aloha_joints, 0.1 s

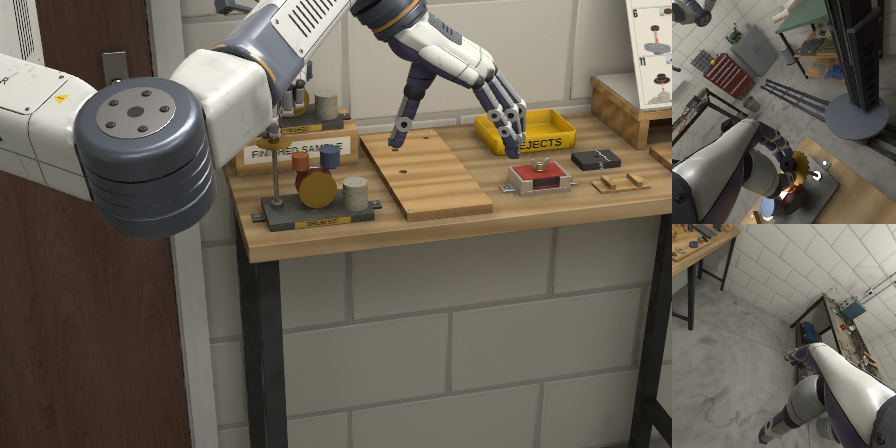R joints 82 25 -69 95 -130 92 -118, 622 -65 342, 0 0 -100, 100 0 0, 96, tips 15 -12 123, 21 106 124, 4 106 125, -13 107 122, -28 104 102. L joints -42 133 -23 104 13 48 31, 351 416 155, 0 0 -100, 4 100 0, 18, tips 14 -29 124, 24 -61 125, 6 -61 125, -11 -43 56, -22 -42 51. Torso joints 859. Base. Camera 604 -1065 757, -9 88 -46, 100 10 -2
[-0.725, 2.328, -0.395, 1.808, 0.228, 0.832, 0.538, 0.18, 0.014, -0.029, 0.124, 0.024, -0.061, 0.125, 0.006, -0.061, 0.125, -0.011, -0.043, 0.056, -0.022, -0.042, 0.051, 1.427, 0.443, -1.206, 1.666, -2.268, 1.599, -2.063, 1.00, 0.015, -0.012, 0.123, 0.021, 0.106, 0.124, 0.004, 0.106, 0.125, -0.013, 0.107, 0.122, -0.028, 0.104, 0.102, 0.859, 0.000, 0.000, 0.000]

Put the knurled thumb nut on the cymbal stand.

[-0.822, 2.340, -0.205, 1.721, -0.151, 1.010, 0.471, 0.03, 0.015, -0.045, 0.119, 0.023, -0.054, 0.122, 0.006, -0.054, 0.123, -0.011, -0.044, 0.055, -0.022, -0.042, 0.051, 1.428, 0.443, -1.206, 1.666, -2.267, 1.600, -2.063, 1.00, 0.015, -0.012, 0.123, 0.021, 0.106, 0.124, 0.004, 0.106, 0.125, -0.013, 0.107, 0.122, -0.028, 0.104, 0.102, 0.859, 0.000, 0.000, 0.000]
